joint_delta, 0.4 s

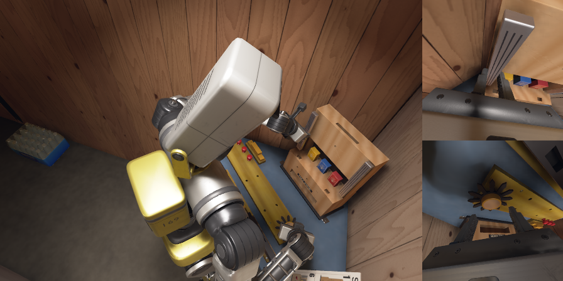R joints -19 22 0 125 38 -74 -30, 345 -197 62, 42 38 -82, -67 74 0, 69. L joints 62 26 -69 108 21 -87 -113, 547 61 261, 77 -3 -64, -4 -100 0, 23. Torso joints 474. Base. Camera -68 -329 1018, 27 55 -79, 89 -45 -1

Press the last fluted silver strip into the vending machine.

R500500500499500500500500 L506494502474504517490477 B500500500
